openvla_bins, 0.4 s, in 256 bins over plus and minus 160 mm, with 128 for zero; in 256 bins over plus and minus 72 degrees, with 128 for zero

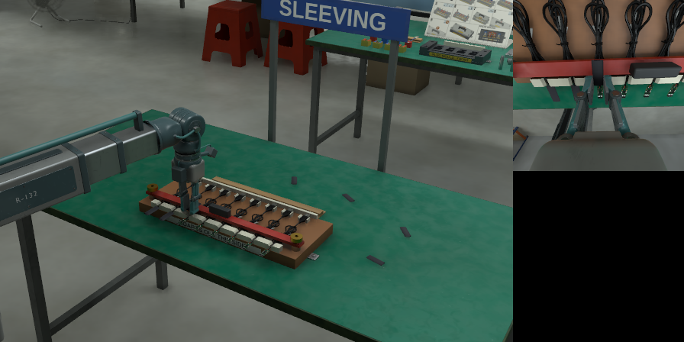R -172 90 1685, -1 89 45, 84 25 -48, 16. Base. Camera 903, 1 -89 -45

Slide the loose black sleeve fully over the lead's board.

117 133 111 128 128 128 34 128 128 128
